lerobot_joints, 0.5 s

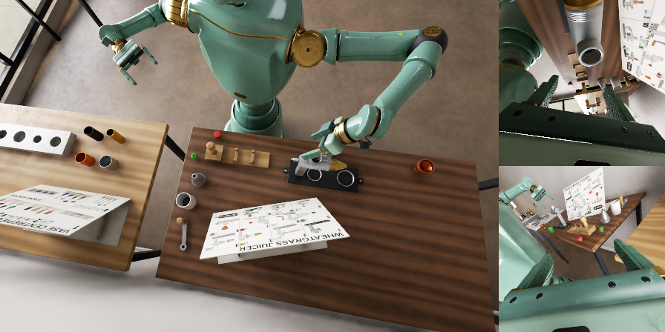R joints -34 40 55 119 -75 102 -93, 280 -364 178, 37 91 -18, 89 -41 -21, 110. L joints 53 111 -38 123 -69 81 73, 348 364 242, 19 -52 -83, 96 -5 26, 81. Torso joints 301. Base. Camera 668 333 949, -24 -17 -96, -42 91 -5
{"right_j1.pos": -34.5, "right_j2.pos": 40.2, "right_j3.pos": 54.7, "right_j4.pos": 119.0, "right_j5.pos": -74.9, "right_j6.pos": 102.2, "right_j7.pos": -93.3, "right_grip.pos": 100, "left_j1.pos": 53.3, "left_j2.pos": 110.6, "left_j3.pos": -38.0, "left_j4.pos": 123.0, "left_j5.pos": -69.2, "left_j6.pos": 80.9, "left_j7.pos": 73.2, "left_grip.pos": 73, "t1.pos": 300.7, "forward.pos": 0.0, "left.pos": 0.0, "turn_left.pos": 0.0}

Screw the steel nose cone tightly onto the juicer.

{"right_j1.pos": -34.5, "right_j2.pos": 40.2, "right_j3.pos": 54.5, "right_j4.pos": 118.7, "right_j5.pos": -74.9, "right_j6.pos": 102.3, "right_j7.pos": -93.5, "right_grip.pos": 100, "left_j1.pos": 59.2, "left_j2.pos": 73.8, "left_j3.pos": -21.6, "left_j4.pos": 129.1, "left_j5.pos": -108.2, "left_j6.pos": 117.1, "left_j7.pos": 88.7, "left_grip.pos": 77, "t1.pos": 301.2, "forward.pos": -0.1, "left.pos": 0.0, "turn_left.pos": 0.0}
